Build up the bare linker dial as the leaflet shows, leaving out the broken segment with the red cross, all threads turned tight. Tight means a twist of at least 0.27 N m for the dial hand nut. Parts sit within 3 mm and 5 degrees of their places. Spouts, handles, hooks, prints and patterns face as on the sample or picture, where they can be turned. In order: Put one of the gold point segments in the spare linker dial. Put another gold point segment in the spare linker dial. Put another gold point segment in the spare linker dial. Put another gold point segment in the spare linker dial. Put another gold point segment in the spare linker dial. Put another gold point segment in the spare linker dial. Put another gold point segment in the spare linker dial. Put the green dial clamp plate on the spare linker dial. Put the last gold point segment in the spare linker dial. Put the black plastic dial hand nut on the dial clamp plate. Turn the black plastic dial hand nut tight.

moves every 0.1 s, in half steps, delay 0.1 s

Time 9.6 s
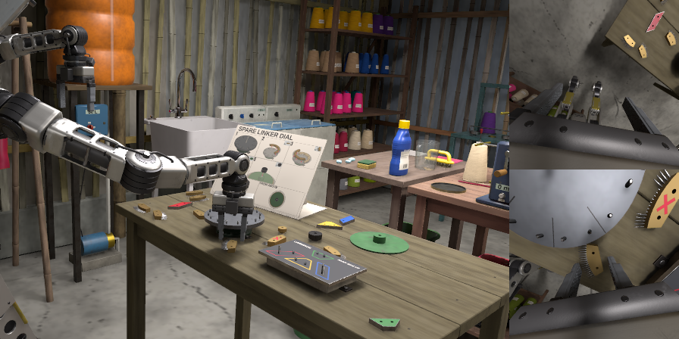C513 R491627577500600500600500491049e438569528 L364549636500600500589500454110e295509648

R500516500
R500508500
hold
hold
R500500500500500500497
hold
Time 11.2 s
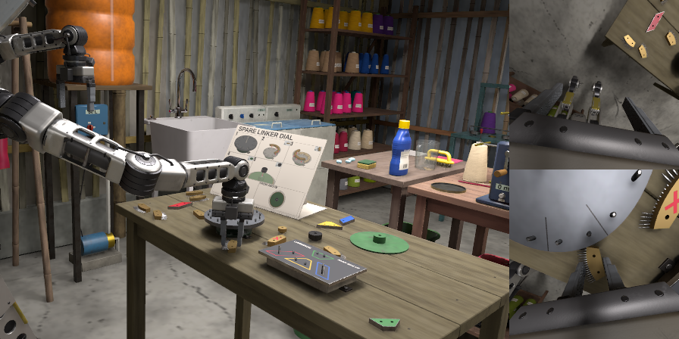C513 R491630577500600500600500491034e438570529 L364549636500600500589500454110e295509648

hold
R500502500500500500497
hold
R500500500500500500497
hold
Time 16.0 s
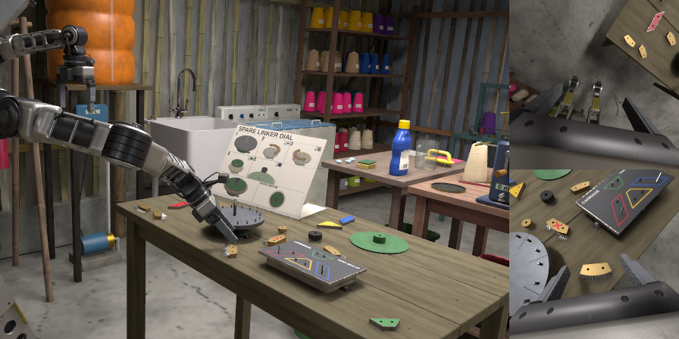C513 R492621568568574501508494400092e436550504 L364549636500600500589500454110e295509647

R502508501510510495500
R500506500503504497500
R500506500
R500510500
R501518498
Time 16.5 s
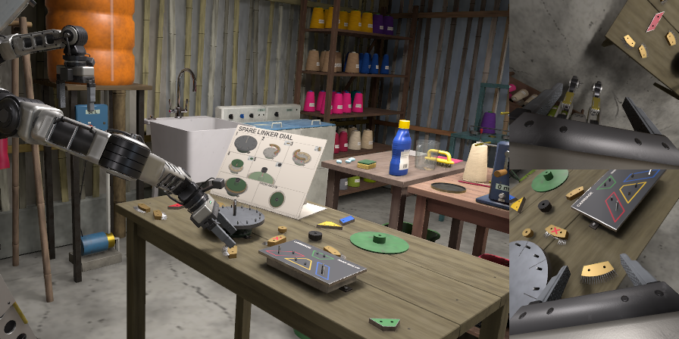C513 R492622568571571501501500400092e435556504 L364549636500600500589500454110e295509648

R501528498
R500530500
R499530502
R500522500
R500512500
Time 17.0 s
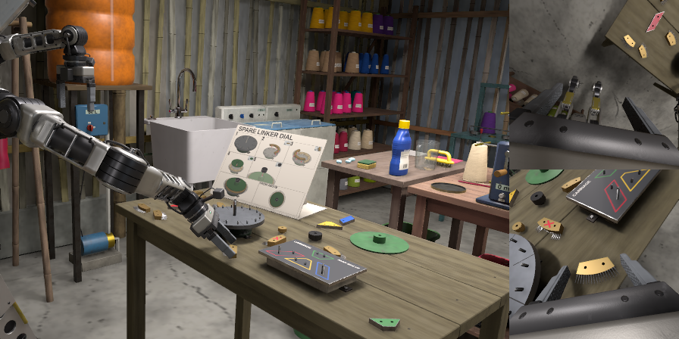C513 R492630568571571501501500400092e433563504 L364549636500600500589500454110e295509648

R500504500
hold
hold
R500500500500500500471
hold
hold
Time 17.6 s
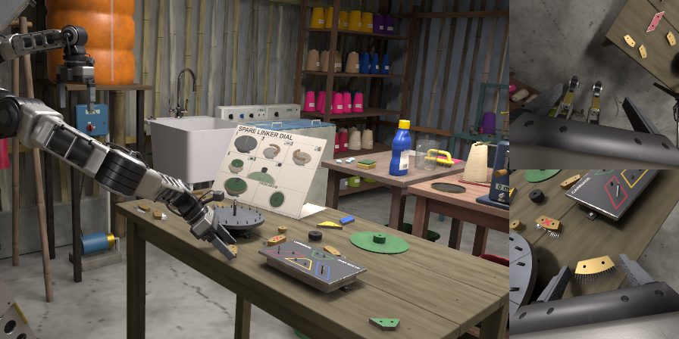C513 R493631568571571501501500400074e433564504 L364549636500600500589500454110e295509648

hold
hold
R498504499499500502492
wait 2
R498500499
R498494499
R498478501501500502500
R494460505500500506500
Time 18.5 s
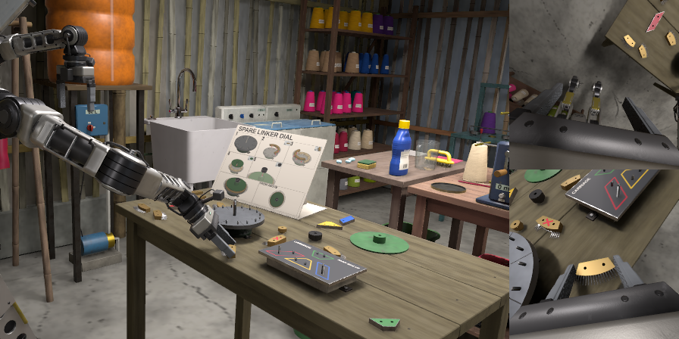C513 R492630568570571500501500400069e433564504 L365549636500600500589500454110e295509648

R485450508499500518500
R473446513499500531500
R459450519499502546500
R449456524499502556500
R444462527500500561500
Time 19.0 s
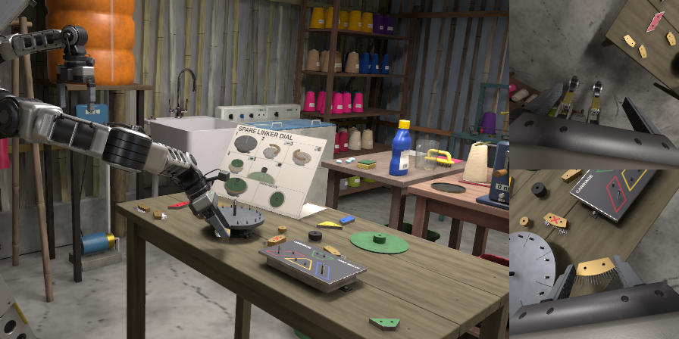C513 R486618571552585499500499400069e436552505 L364549636500600500589500454110e295509648

R444464527501500559500
R451470525501500551500
R461476519500498540500
R476484511499498525500
R488492505499500510500
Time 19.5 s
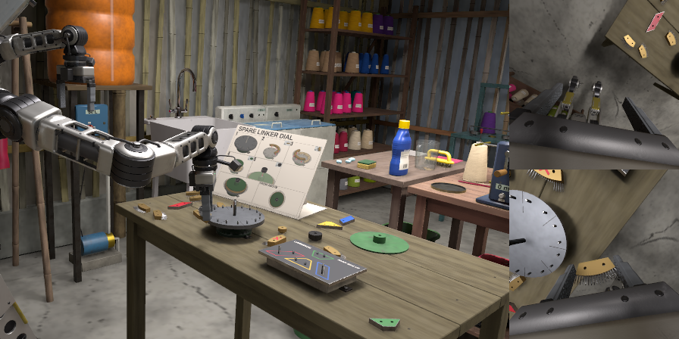C513 R474610577508600500500500400069e437562513 L364549636500600500589500454110e295509648

R495498503501500504500
hold
R500498500
hold
hold
B500500496
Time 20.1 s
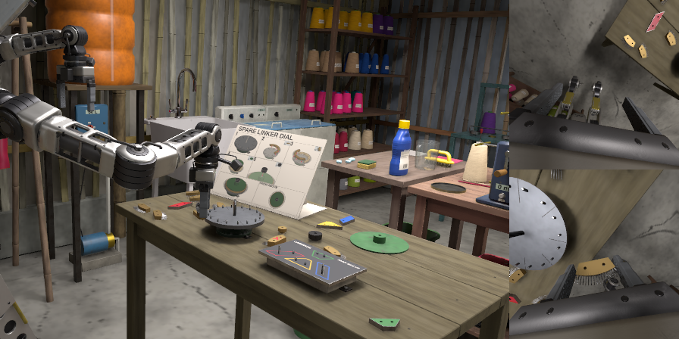C513 R471608578500600500501500400069e437563515 L364549636500600500589500454110e295509648

B500500488
B500500479
R501498498 L501500498 B500500471
B500500463
R501500498 B500500456
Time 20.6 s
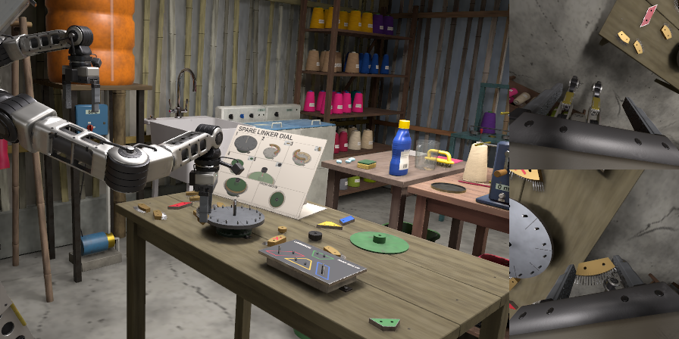C513 R473608566500600500494500400069e435563508 L371549632500600500585500448110e301509648

R501500498 B500500449
R501498498500502500500 L501500498 B500500443
B500500437
B500500431
B500500427
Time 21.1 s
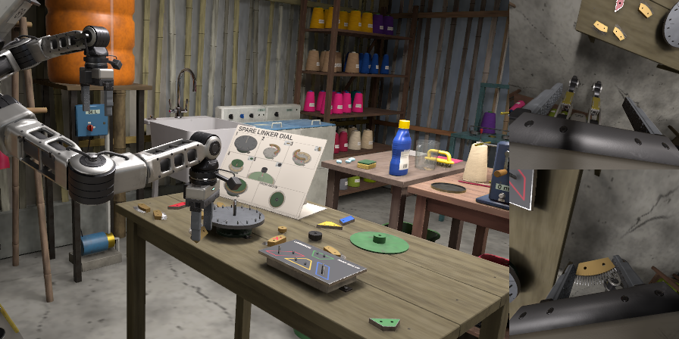C513 R473608531500600500472500404069e424563483 L387549618500600500572500431110e321509649

R499498498 B500500424
L500500500 B500500422
B500500420
B500500419
B500500419
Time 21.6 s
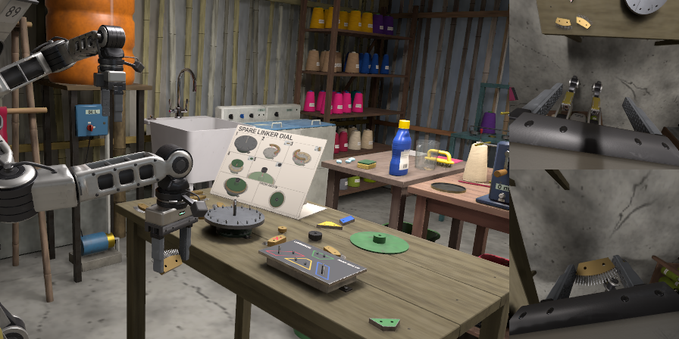C513 R462608489500600500447500415069e400562454 L403549596500600500551500414110e350509642

B500500420
L500498500 B500500422
B500500424
L500500500 B500500428
B500500432
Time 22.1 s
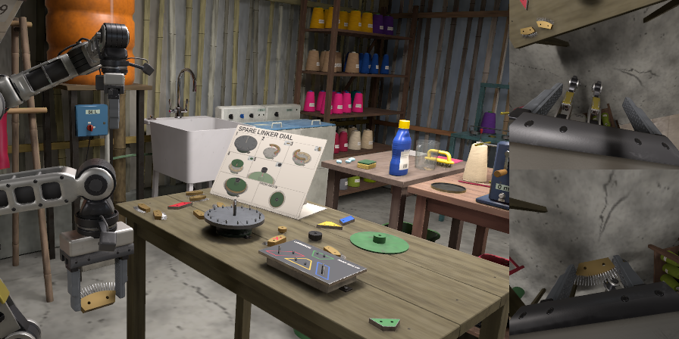C513 R435608444500600501422500437069e367562432 L413549564500600500520500402110e376509627

B500500438
B500500444
R501498502 L499500502 B500500450
B500500457
B500500464
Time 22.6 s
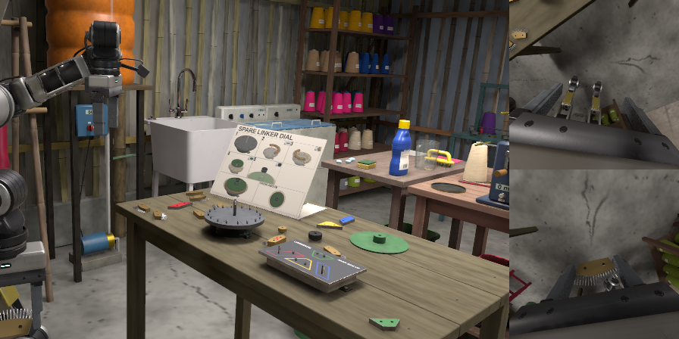C513 R409608420500600500410500456069e339562423 L414549542500600500498500400110e393509610

B500500472
B500500481
R502500501 L501500502 B500500489
R503500503 B502500496
R501498502 L499500502 B509500500
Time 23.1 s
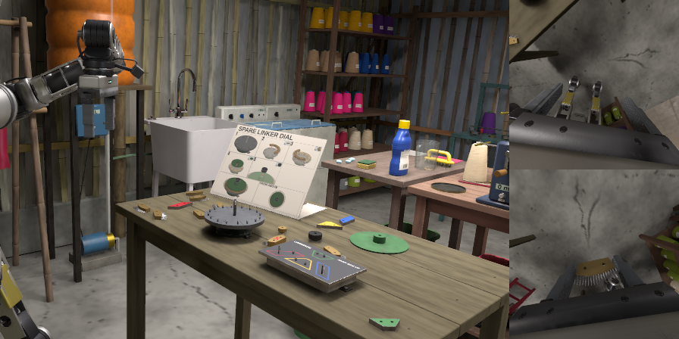C513 R398608413500600500407500463069e327563421 L413549534500600500490500400110e398509603

B520500501
B531500501
B542500501
B551500500
B557500500
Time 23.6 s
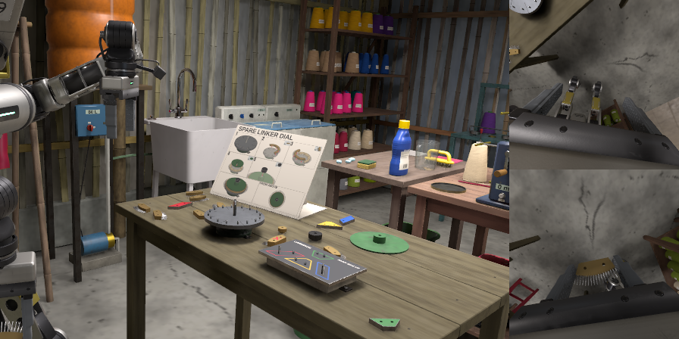C513 R414608412500600500407500463069e340563420 L429549533500600500491500400110e411509602

B562500501
B564500501
B564500500
B562500500
B559500501
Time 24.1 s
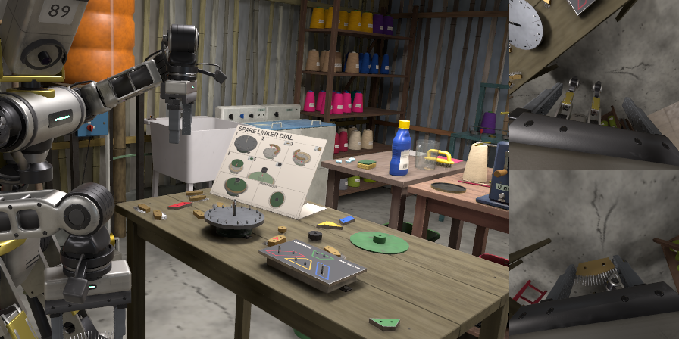C513 R446608409500600500407500463069e374563417 L460549530500600500491500400110e445509599

B553500501
B544500501
B534500500
B524500500
B513500500
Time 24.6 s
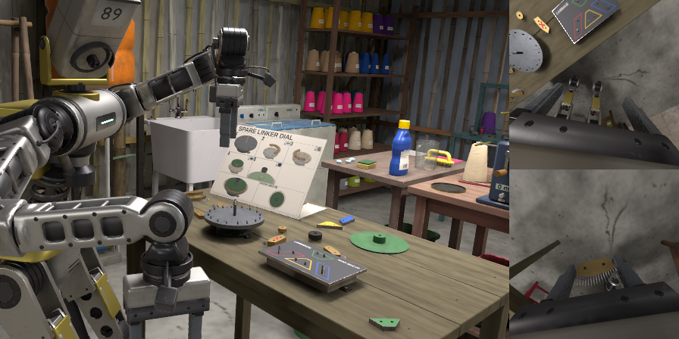C513 R474608407500600500407500462069e402563414 L489549527500600500491500400110e471509596

B506500504
B510500516
B522501532
R506500502499498502500 L508502502 B535502547
R508502502 L507504504 B544502558
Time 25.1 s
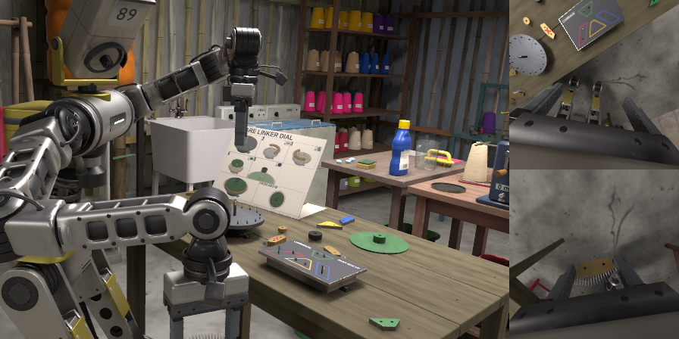C513 R491608412500600500410501456069e416563415 L497548534500600500498500400110e476509600

R503500503 B549502565
R501498502 L499500502 B550503568
B548503565
B542503558
B534502548
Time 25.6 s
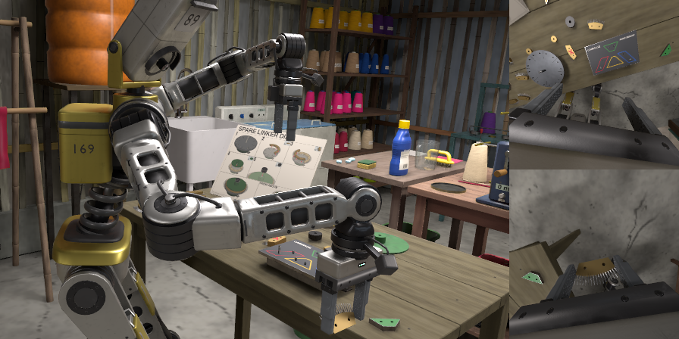C513 R547608442499600500424499435069e472563426 L523549562500600500522500403110e486509620

B524501534
R497496497 B512500517
L497498497
R495496494 L497498495
hold
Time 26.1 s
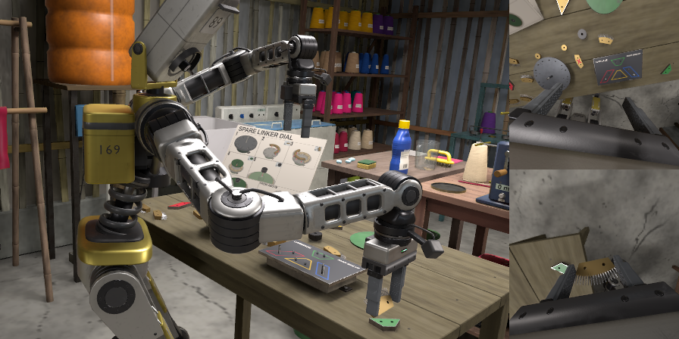C513 R563608455500600500430500429069e495563435 L529549572500600500530500405110e488509630

hold
R499500502
hold
hold
hold
B500500503
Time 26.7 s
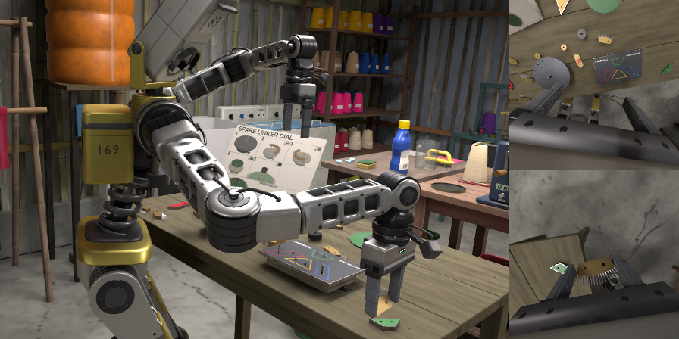C513 R563608455500600500430500429069e495563434 L529549572500600500530500405110e488509629

B500500512
B500500524
R501498502 B501500535
L499500502 B501500545
R501498502 L499500502 B501500555
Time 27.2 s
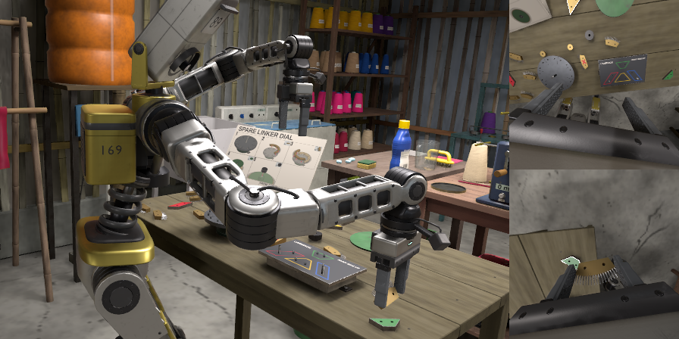C513 R571608466500600500436500423069e502563439 L527549580500600500538500408110e483509633

B502500563
B502500568
L499500502 B502500573
R499498502 B501500576
B501500576
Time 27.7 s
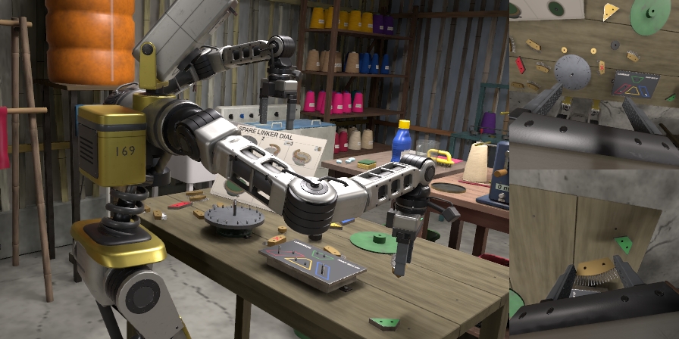C513 R587608505500600500458500409069e527563460 L516549604500600500561500420110e461509643

B502500575
B502500573
B502500568
B501501561
R501498498 B501501553
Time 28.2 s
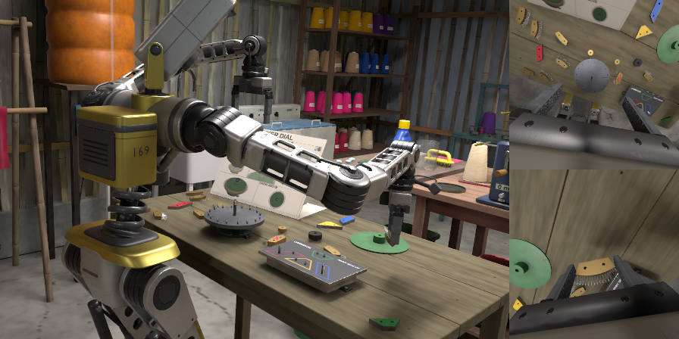C513 R593608550500600500484500401069e548563491 L498549625500600500580500440110e433509648

B501500544
R501498498 B501499533
L502500499 B501500522
R501498498 B500500511
R501498498 L501500498
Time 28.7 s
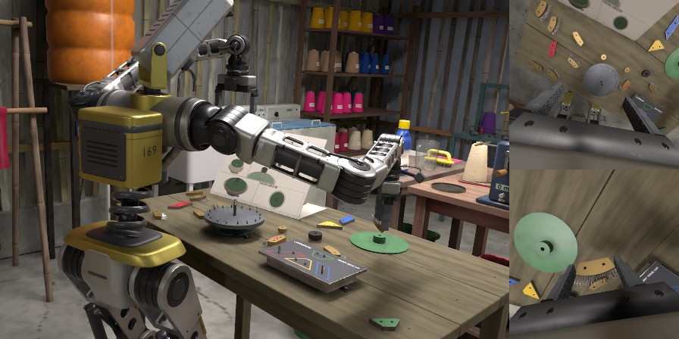C513 R592608572500600500498500400069e556563509 L487549633500600500587500451110e418509647

L501500498
R501500498
hold
hold
hold
R499502498504506501500
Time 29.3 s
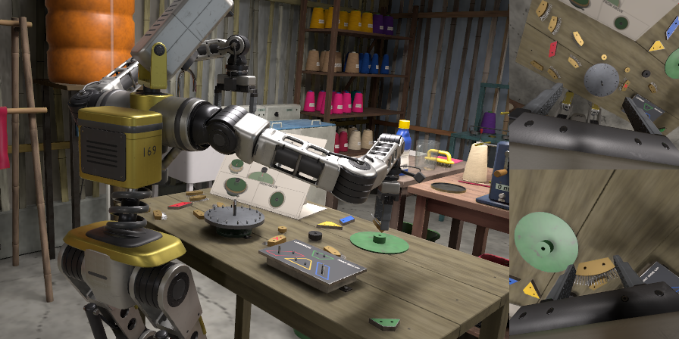C513 R592608571500600500498500400069e556563510 L487549633500600500587500451110e418509647

R497506495509514505500
R497512491516526509500
R498516487519534512500
R496518486522538517500e485492460
R494520486525544520500e476526463
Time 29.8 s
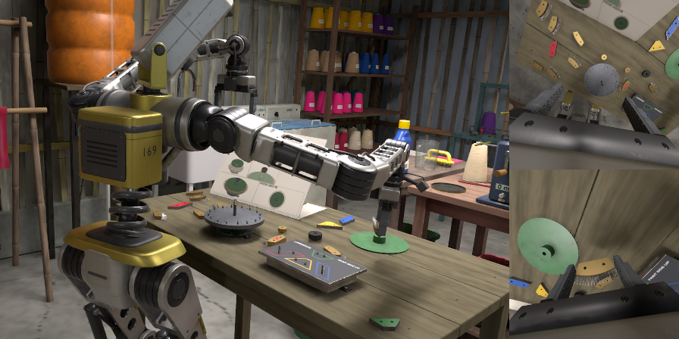C513 R592611569495599511479510403069e555560503 L487549633500600500587500451110e418509647

R495524482526548525500
R497526476525550529500
R496524478524550532500
R496522480524548537500
R496522480523544541500
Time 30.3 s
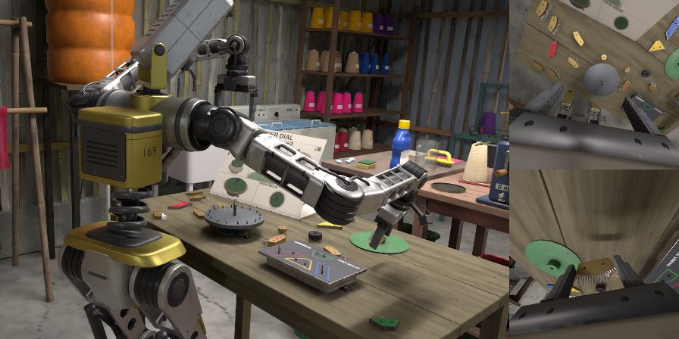C513 R590618564483590540435520426069e546571495 L487549633500600500587500451110e418509647

R496524480521542542500
R495522482517536539500
R496522486512526529500
R499522491505514516500
R501520498502506507500
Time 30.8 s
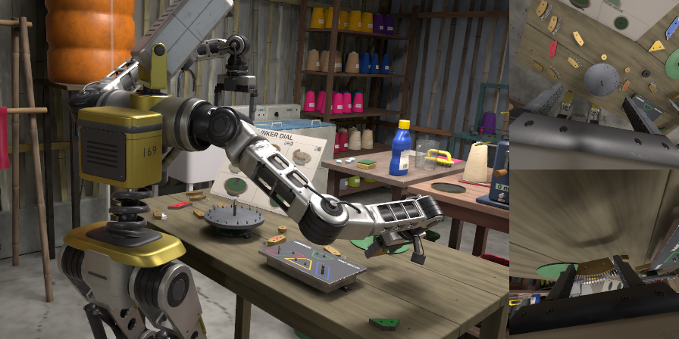C513 R589624559472573563410502457069e539581494 L487549633500600500587500451110e418509647

R500522500
R500522500
R500518500
R500512500
R500506500
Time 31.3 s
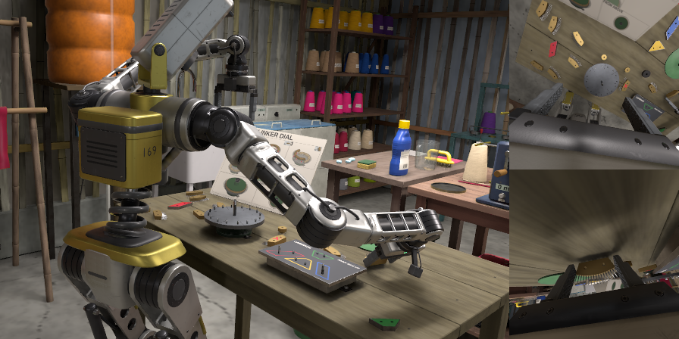C513 R589630559472571564408500460069e539583495 L487549633500600500587500451110e418509647

hold
hold
R500500500500500500524
hold
hold
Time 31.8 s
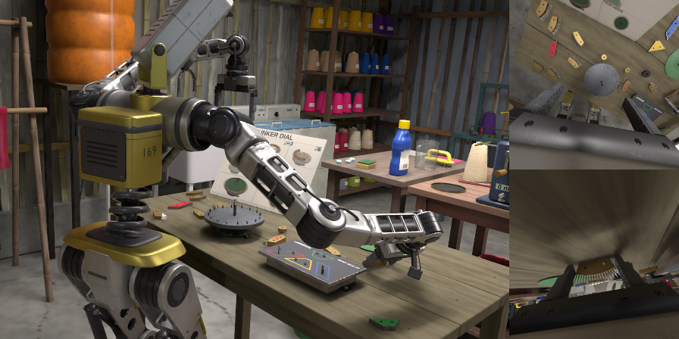C513 R589631559472571564408500460087e539583496 L487549633500600500587500451110e418509647

hold
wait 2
R501496498
R500492500499500498500
R499490502489500495500
R499490502476500490500
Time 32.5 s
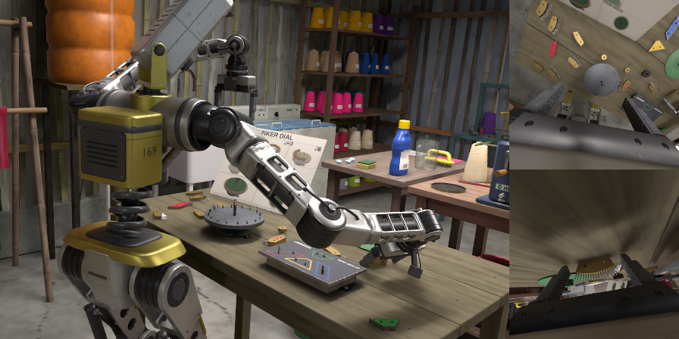C513 R589630559473572563408501460093e539583495 L487549633500600500587500451110e418509647

R498496501461500484500e512472489
R497502503448500478500
R499504504443500474500
R499504504441500474500
R499504502442500476500
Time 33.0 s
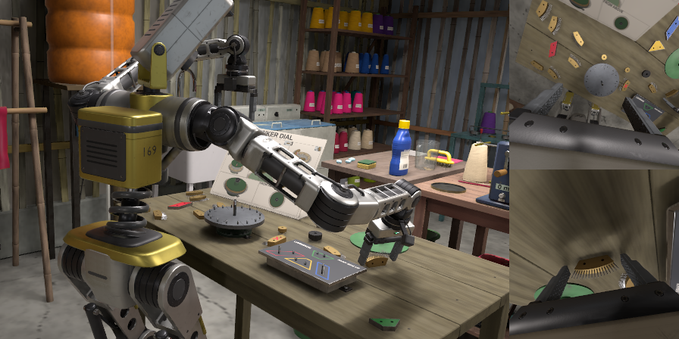C513 R589630560489596525408500460093e544573493 L487549633500600500587500451110e418509647

R501502498444500477500e536478547
R501500498445500475500
R498498499445500475500
R499494502443500474500
R499494504441500474500
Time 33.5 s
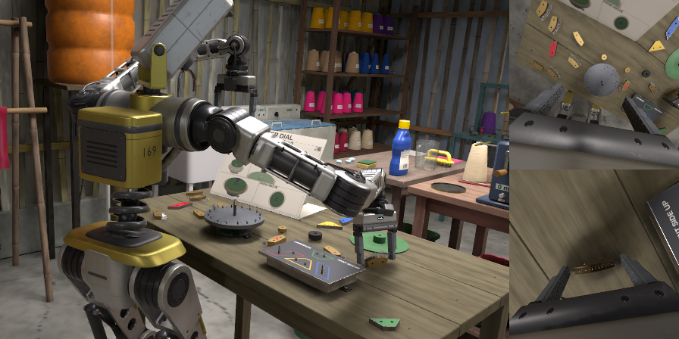C513 R589630559510597477408500460093e553570507 L487549633500600500587500451110e418509647

R498494506450500478500e506522575
R499496504461500484500e508504557
R499498502469500486500e513488548
R499504502478500489500
R502508501487500494500e504494522
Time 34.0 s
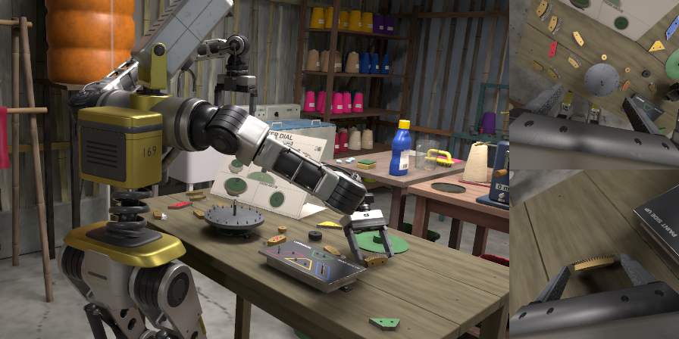C513 R588629561527574438408500460093e555575526 L487549633500600500587500451110e418509647

R498512499e503496511
R498508499e501496502
R500504500500500500500e501498502
R500502500
hold
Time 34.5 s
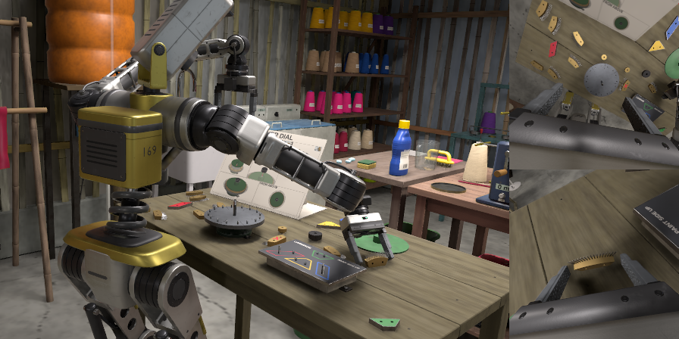C513 R588630561528571435408500460093e555574529 L487549633500600500587500451110e418509647

hold
R500500500500500500471
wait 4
R500500500500500500492
hold
hold
R500496500
R500492500e505488497
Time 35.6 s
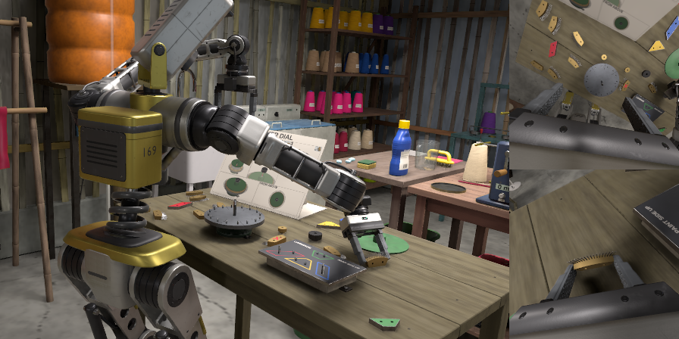C513 R588631561528571435408500460069e555574529 L487549633500600500587500451110e418509647

R500482500502500501500e509478497
R501474498508500502500
R501478498520500510500
R501486498533500516500
R501496498544500520500
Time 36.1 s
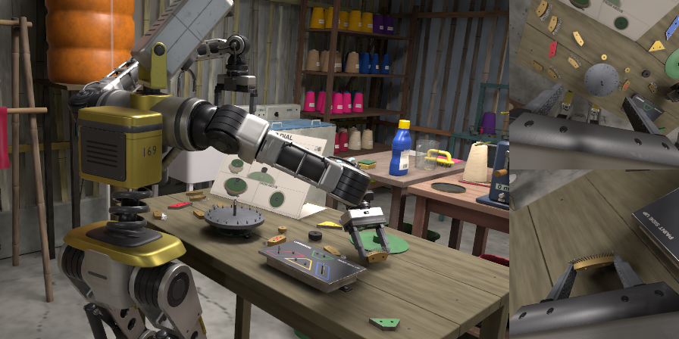C513 R588626560526577441408500460069e557569525 L487549633500600500587500451110e418509647

R501504498554500523500
R500504500559500526500
R498502501561500527500
R498500501561500527500
R499498502559500526500
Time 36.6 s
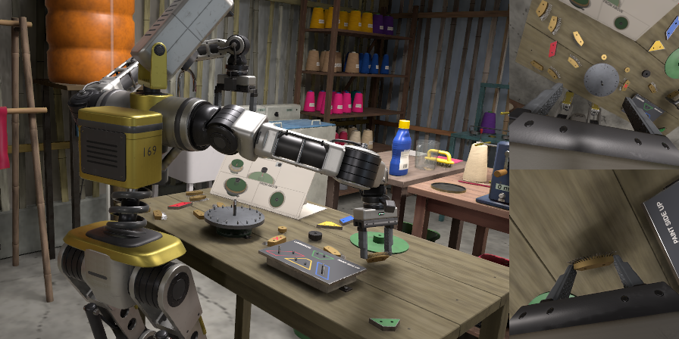C513 R588627560506599486408500460069e557552505 L487549633500600500587500451110e418509647

R501496502557500526500
R502494501555500525500
R503494497556502523500
R503494497554502523500
R504494499548502521500
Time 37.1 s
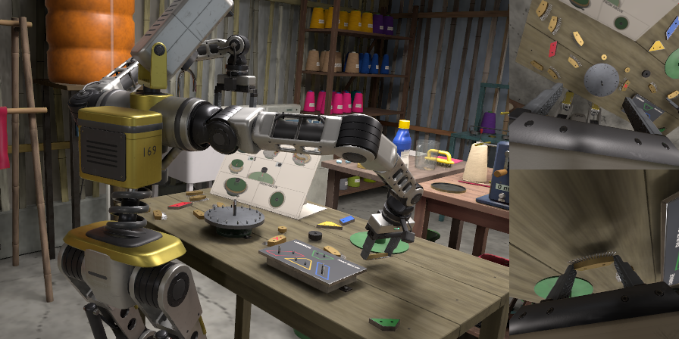C513 R588626560482590539409499460069e554538497 L487549633500600500587500451110e418509647

R502498501539500516500
R500506500526500510500
R500514500513500506500
R498518501
R499518502502500501500
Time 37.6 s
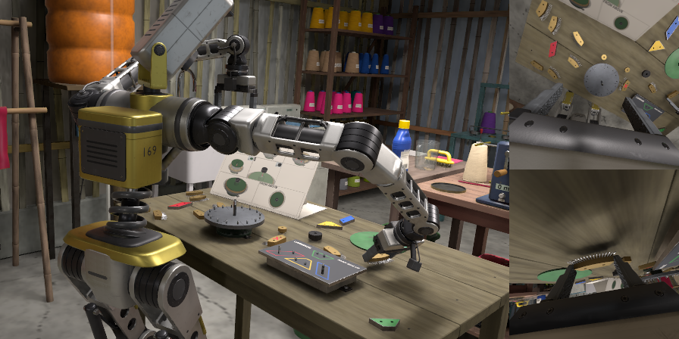C513 R589627560472571564408500460069e554543498 L487549633500600500587500451110e418509647

R500514500
hold
R498502499
hold
hold
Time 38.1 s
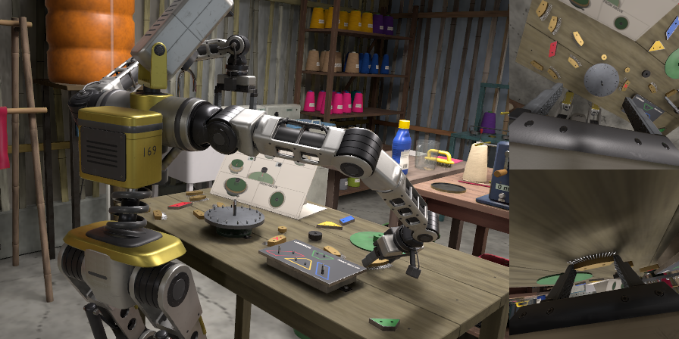C513 R589631560472571565408500460069e555546499 L487549633500600500587500451110e418509647

R500498500500500500524
R500500500
hold
hold
hold
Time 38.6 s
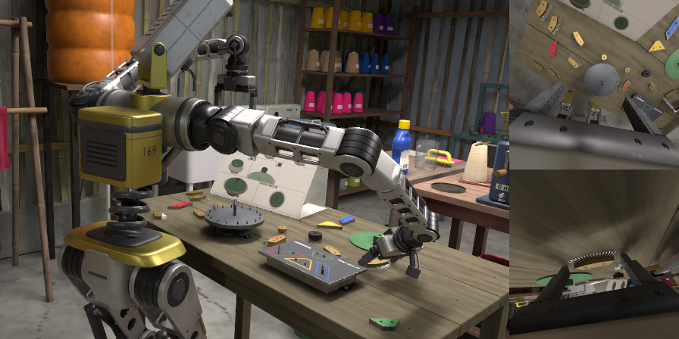C513 R589631560472571565408500460093e555546499 L487549633500600500587500451110e418509647

R500500500
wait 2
R500496500 L498506501
R500490500 L493516502
R500476500499498498500 L483536507
R500466500498494493500 L471560512
R500460500498488485500 L459584517
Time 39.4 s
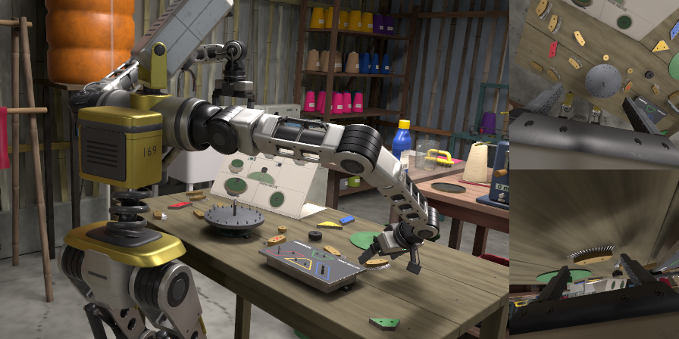C513 R589627560472571564409501459093e554544498 L485555634500600500587500451110e416511649

R500462500494480477460 L454602521
R500474500491468468460 L449610522
R500486500491460462477 L447610521e446550525
R500492500489454461500 L448610520e448546520
R500494500487452460500 L450606520
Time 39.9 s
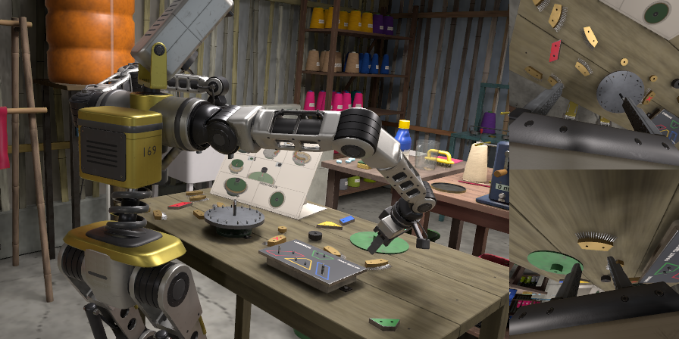C513 R588620560477582552427521435048e553535496 L471583640500600500587500451110e403525657

R500494500485450462500 L459590519
R501494498483448466500 L469570513
R501494498482446469500 L479544508
R501496498482446471500 L488520505
R501494498479444473500 L498506501
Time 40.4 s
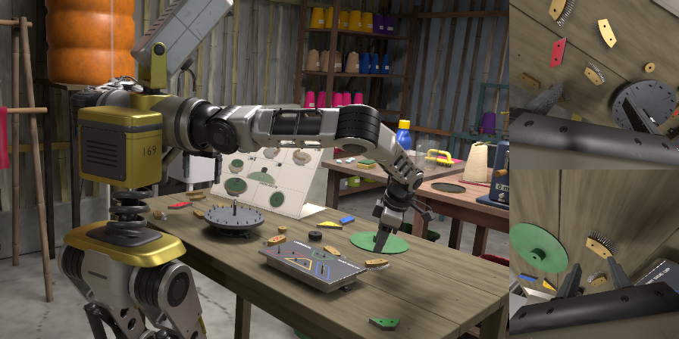C513 R588618560487595529476525406048e553533496 L462603644500600500587500451110e393535660

R501494498479444475500
R501494498479446479500
R501498498479450485500
R501508498483458488500
R502516501488470492500
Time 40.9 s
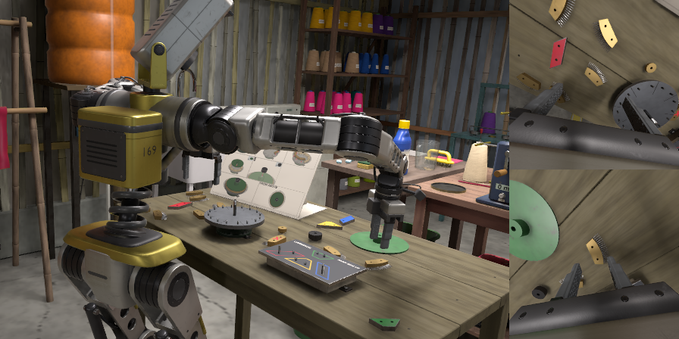C513 R589617560497600507525508403048e554538498 L462603644500600500587500451110e393536660

R500520500493482496500
R500520500496492499500
R501516498
R500508500
hold
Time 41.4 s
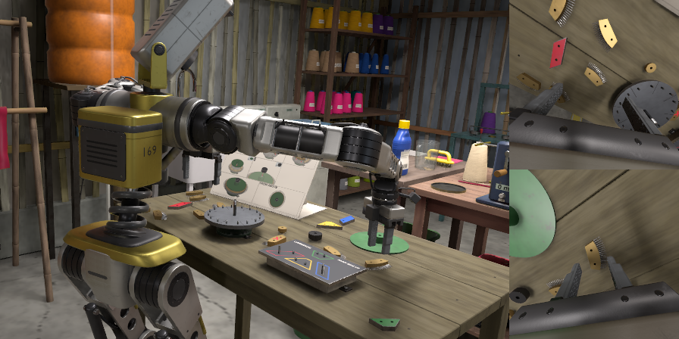C513 R589622559500600500540500408048e555544500 L462603644500600500587500451110e393536660

R500502500
hold
hold
R498504499
R498512499
R500522500
